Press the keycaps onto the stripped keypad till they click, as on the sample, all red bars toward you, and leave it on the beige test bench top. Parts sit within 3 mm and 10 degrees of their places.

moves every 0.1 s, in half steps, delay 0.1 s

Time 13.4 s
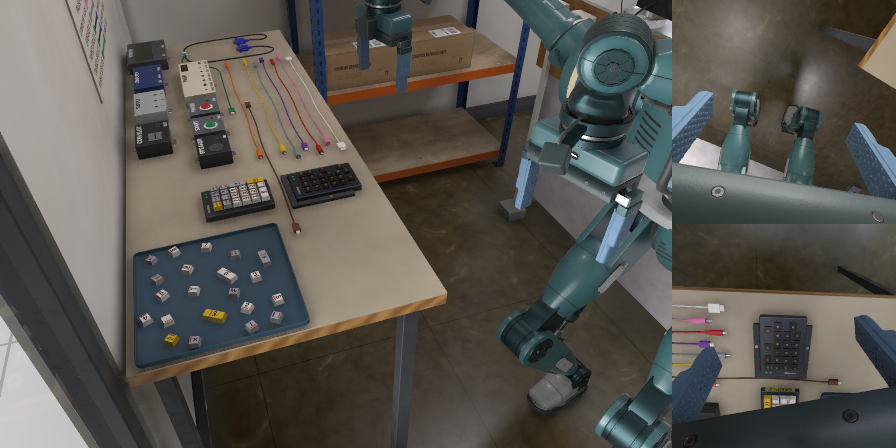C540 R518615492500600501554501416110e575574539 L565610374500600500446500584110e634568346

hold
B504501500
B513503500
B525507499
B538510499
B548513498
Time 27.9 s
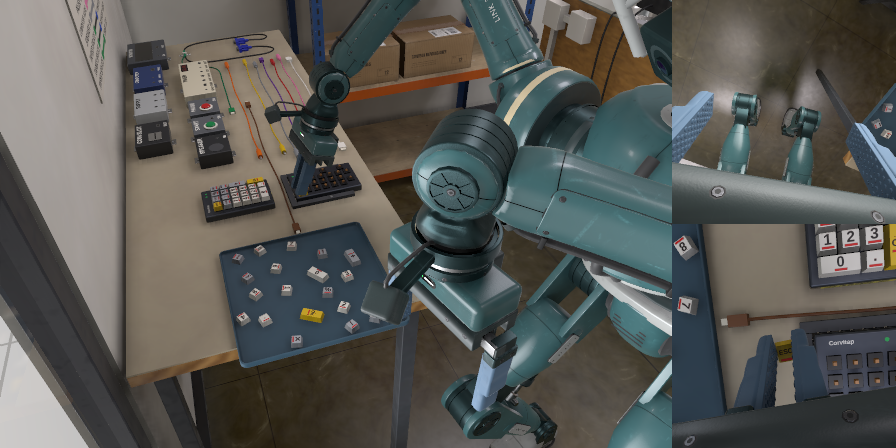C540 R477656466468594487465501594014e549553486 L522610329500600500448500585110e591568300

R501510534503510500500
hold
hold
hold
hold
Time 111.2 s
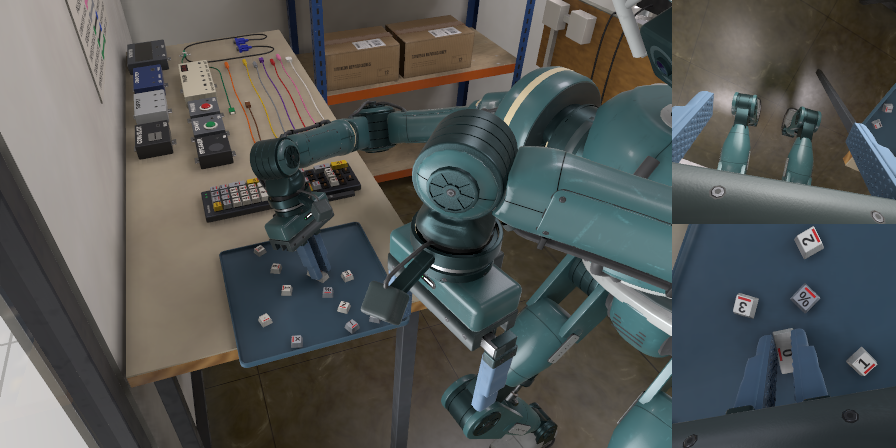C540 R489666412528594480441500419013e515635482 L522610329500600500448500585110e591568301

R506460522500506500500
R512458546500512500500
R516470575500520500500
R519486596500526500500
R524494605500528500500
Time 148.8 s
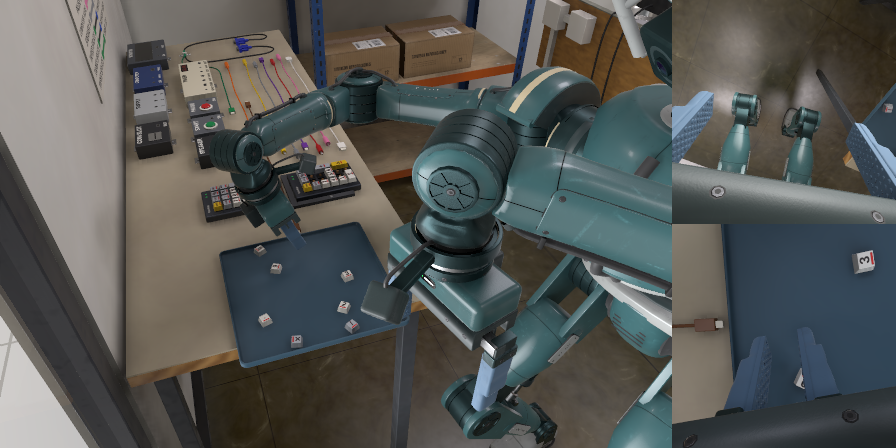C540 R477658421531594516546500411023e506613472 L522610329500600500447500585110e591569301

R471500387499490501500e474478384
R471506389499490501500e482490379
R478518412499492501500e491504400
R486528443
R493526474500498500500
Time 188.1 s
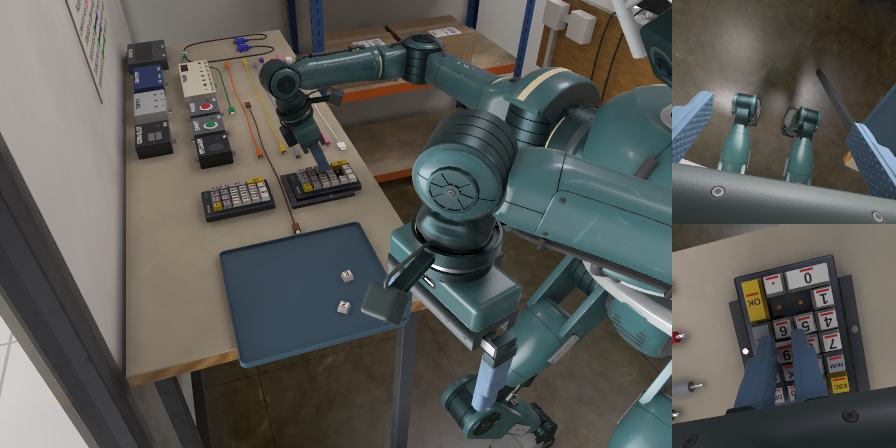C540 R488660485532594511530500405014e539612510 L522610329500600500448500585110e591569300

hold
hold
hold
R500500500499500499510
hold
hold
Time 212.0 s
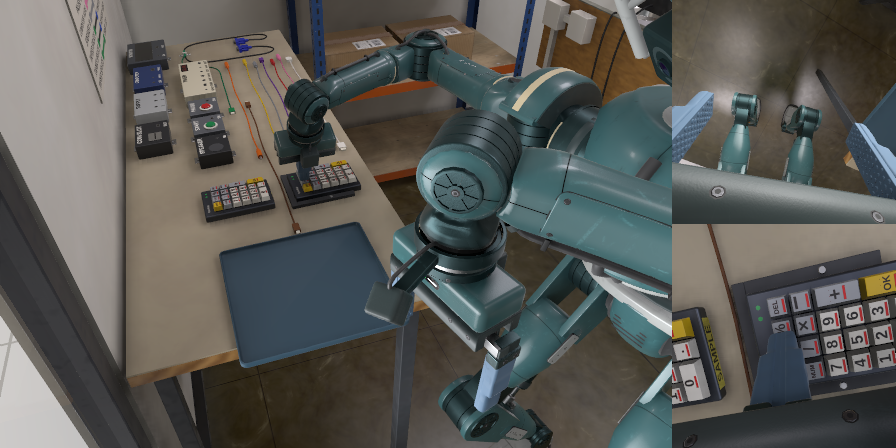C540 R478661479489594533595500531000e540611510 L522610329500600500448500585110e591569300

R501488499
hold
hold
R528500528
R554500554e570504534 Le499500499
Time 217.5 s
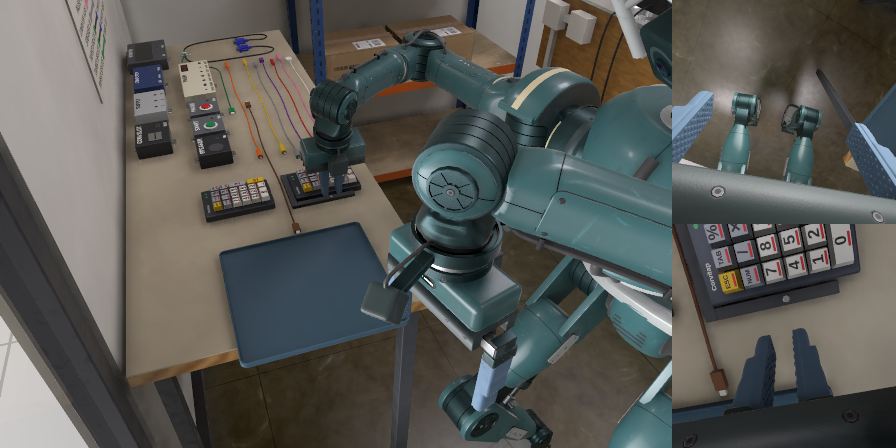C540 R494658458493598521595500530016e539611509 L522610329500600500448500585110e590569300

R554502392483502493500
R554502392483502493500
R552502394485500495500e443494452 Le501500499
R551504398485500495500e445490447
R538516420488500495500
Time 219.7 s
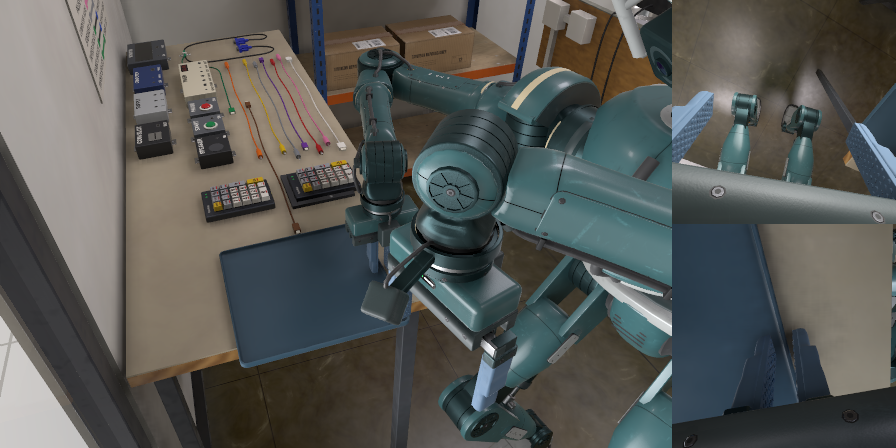C540 R514668417500600500596500529013e518612492 L522610329500600500448500585110e590569300

R500500500500500500497
R500500500500500500497
hold
R497500500
R489500497
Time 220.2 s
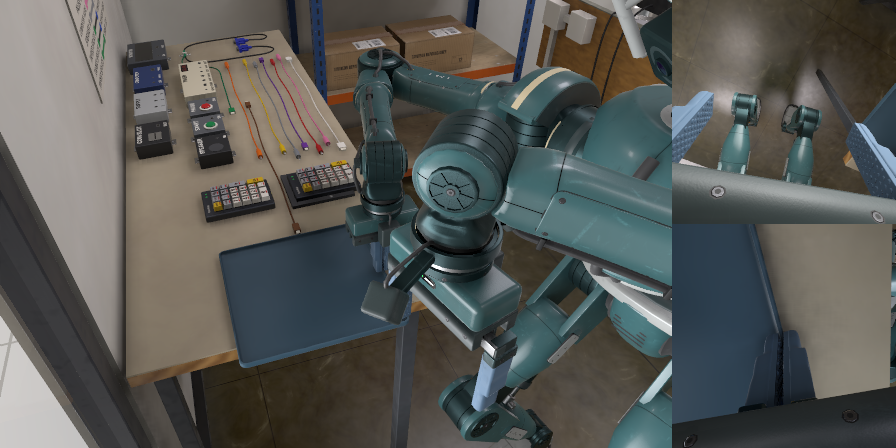C540 R514668417500600500596500529003e518612492 L522610329500600500448500585110e590569300

R478500493500500500497
R458500486
R442500480
R426500475499502501504
R415500471
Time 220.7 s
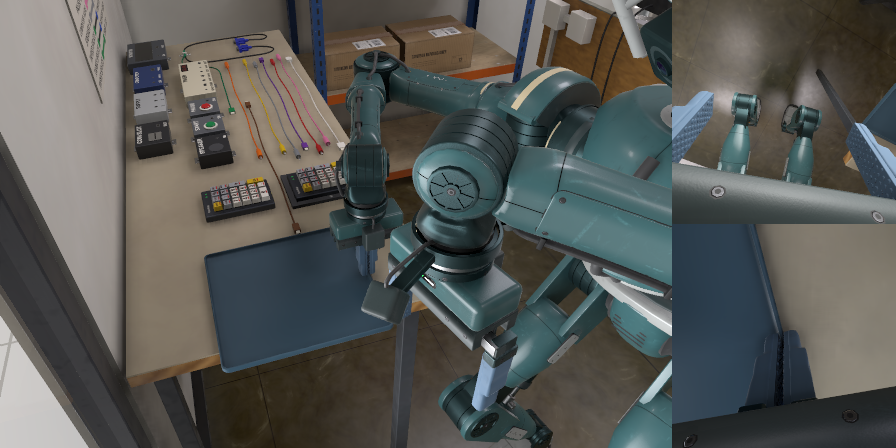C540 R506668414501600501596499530003e515612489 L522610329500600500448500585110e590569300

R414498473
R418498474e475496460
R431498484e482494468
R445498496e490496482
R460500515499500501500
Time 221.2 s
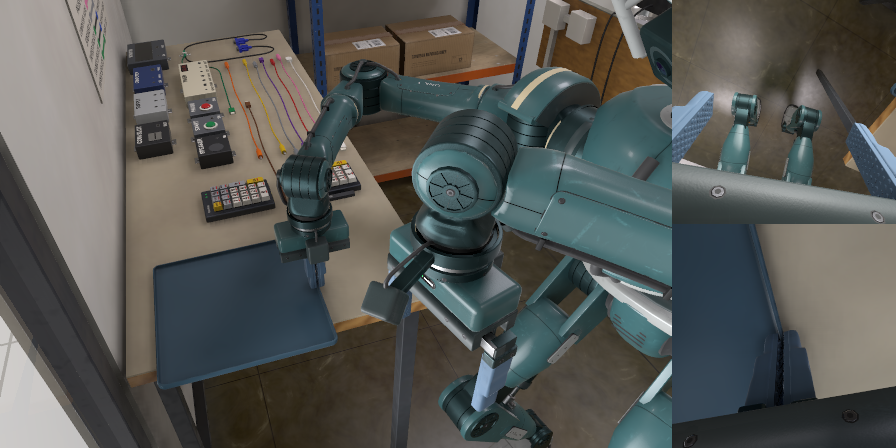C540 R485668408500600501596499529003e509612479 L522610329500600500448500585110e590569300

R469500531
R475498538
R481498539
R488500532
R495500521
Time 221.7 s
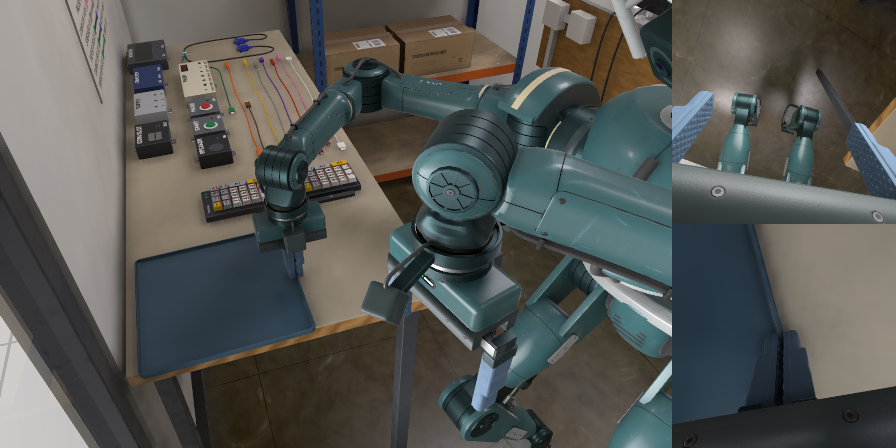C540 R476668416500600500595500530003e511612483 L522610329500600500448500585110e590569300

R498500510
hold
hold
R500500500500502500540
R500500500500502500540
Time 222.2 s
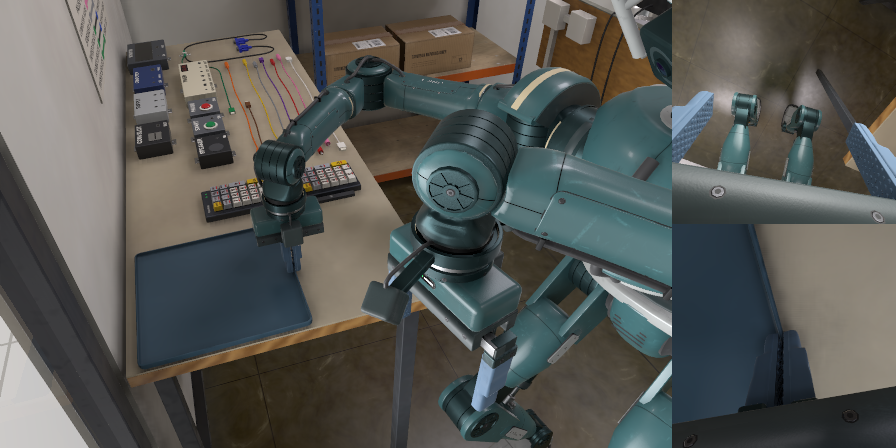C540 R476668418500600500596500530002e512612484 L522610329500600500448500585110e590569300

R500500500500500500540
R500500500500500500540
R500500500500500500540
R500500500500500500540
R500500500501500499540
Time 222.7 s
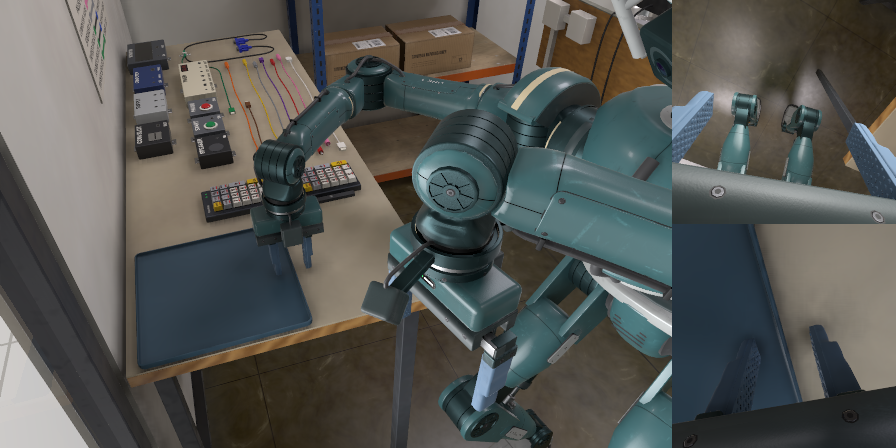C540 R476668418500600500596500529046e512612484 L522610329500600500448500585110e590569300

R500500500501500499540
R501500499500500500540
R500500500499500501540
R500500500500500500532
hold
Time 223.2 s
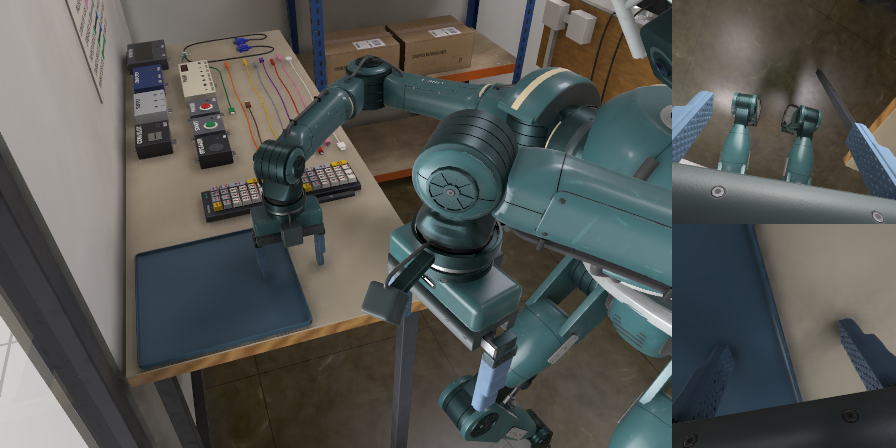C540 R476668418500600500596500529091e512612484 L522610329500600500448500585110e590569300

hold
hold
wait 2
R500496500
R500476500
R504452499
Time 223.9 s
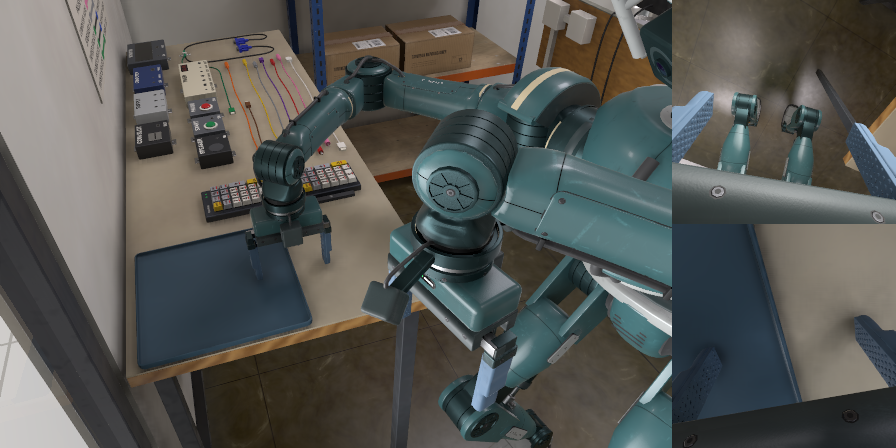C540 R476668418500600500596500529110e512612484 L522610329500600500448500585110e590569300

R516428499
R526414499
R537410496e504472504
R547416495
R551430497
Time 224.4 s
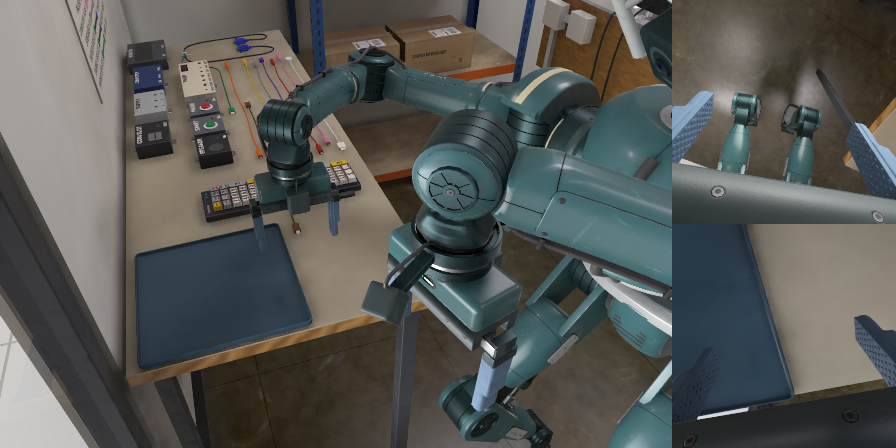C540 R481649417500600500596500529110e512607484 L522610329500600500448500585110e590569300

R547446495
R537462496
R527476497
R517486498
R509492498
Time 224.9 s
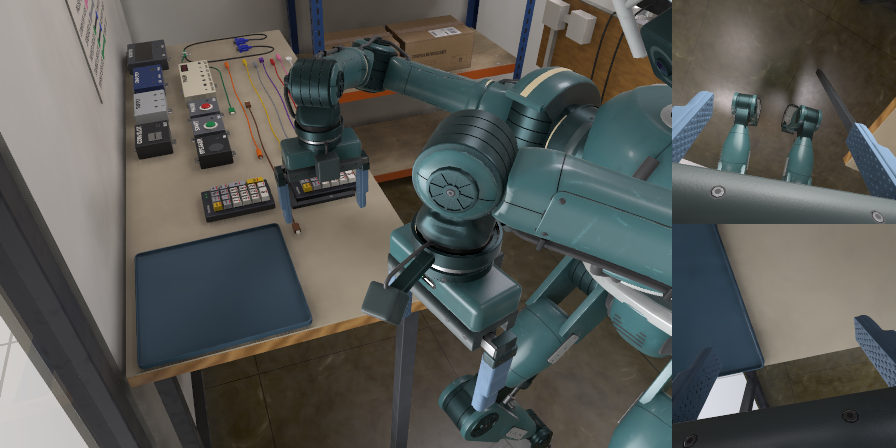C540 R492635416500600500596500529110e513604485 L522610329500600500448500585110e590569300

hold
hold
hold
hold
hold
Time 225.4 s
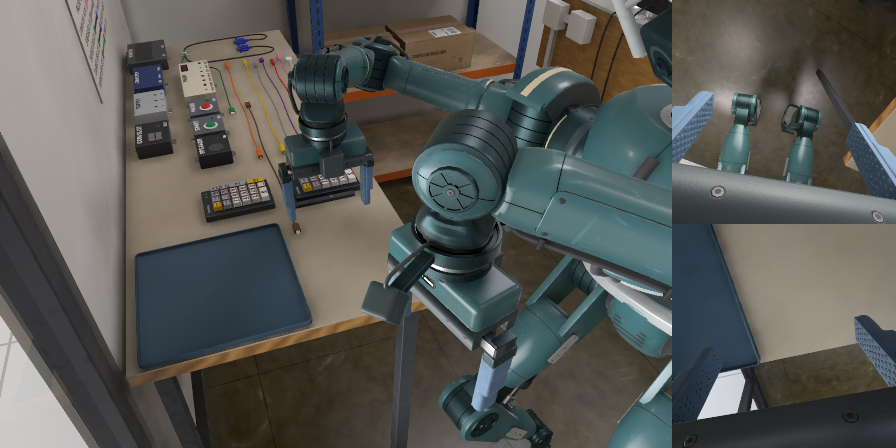C540 R493634416500600500596500529110e513603484 L522610329500600500448500585110e590569300

hold
hold
hold
hold
hold
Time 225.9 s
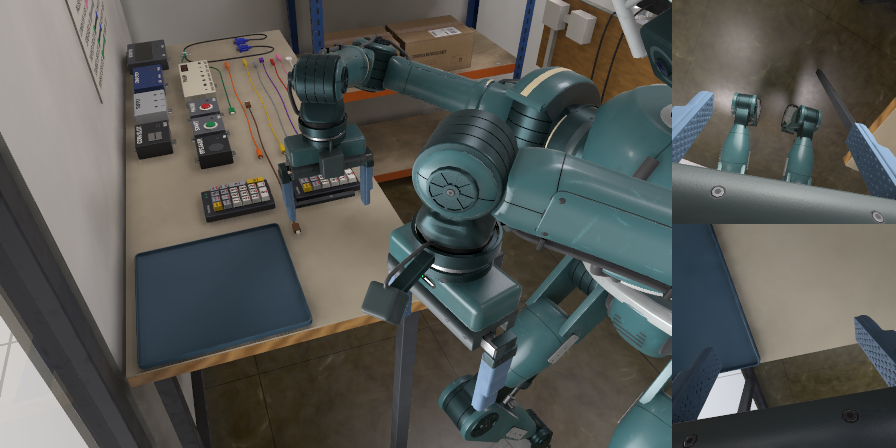C540 R493634416500600500596500529110e513603484 L522610329500600500448500585110e590569300

done
